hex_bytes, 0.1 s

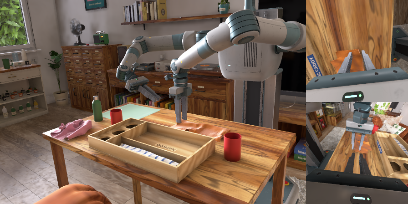R -6 353 1265, 68 47 -57, -64 1 -77, 18. L 112 436 1171, 0 100 0, 64 0 77, 38. Base. Camera 460, -2 28 96, 100 6 0

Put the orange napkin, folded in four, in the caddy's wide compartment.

800800800800800800DBF7FD7FF820800800800B3B800800800
